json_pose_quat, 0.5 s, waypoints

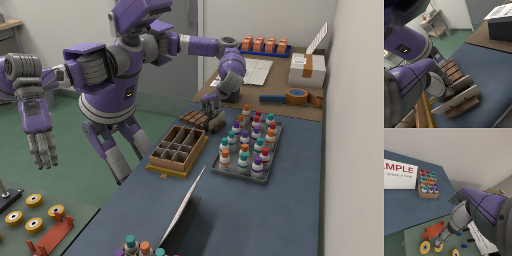R 330 -540 274, 0 0 -100, 86 -50 0, 96, tips 15 -12 123, 21 106 124, 4 106 125, -13 107 122. L 376 163 62, 0 0 -100, 100 -1 0, 0, tips 15 -38 125, 25 -53 126, 7 -53 126, -10 -41 66. Base. Camera 1017 -839 741, -51 68 -53, 81 59 -2
{"right": {"position": [0.330, -0.540, 0.274], "rotation": [0.002, 0.867, 0.499, -0.001], "gripper": 0.096, "thumb": [0.015, -0.012, 0.123], "index": [0.021, 0.106, 0.124], "middle": [0.004, 0.106, 0.125], "ring": [-0.013, 0.107, 0.122]}, "left": {"position": [0.376, 0.163, 0.062], "rotation": [0.000, 0.712, 0.703, 0.001], "gripper": 0.000, "thumb": [0.015, -0.038, 0.125], "index": [0.025, -0.053, 0.126], "middle": [0.007, -0.053, 0.126], "ring": [-0.010, -0.041, 0.066]}, "base": [0.000, 0.000, 0.000]}

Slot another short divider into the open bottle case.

{"left": {"position": [0.376, 0.161, 0.080], "rotation": [0.000, 0.715, 0.700, 0.001], "thumb": [0.016, -0.051, 0.120], "index": [0.022, -0.046, 0.123], "middle": [0.006, -0.049, 0.123], "ring": [-0.010, -0.041, 0.061]}}
